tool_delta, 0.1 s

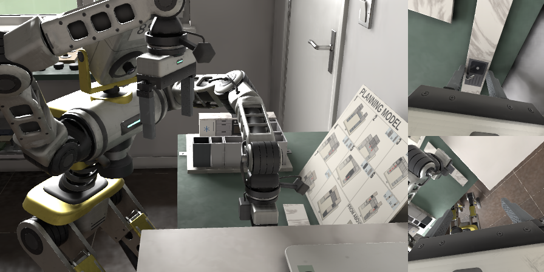R -61 318 812, 0 100 0, -49 0 -87, 110. L 114 626 866, 0 100 0, 5 0 -100, 48. Base. Camera 648, 0 40 92, 100 0 0

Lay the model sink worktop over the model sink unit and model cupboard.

L500500495500500500494 B500500500
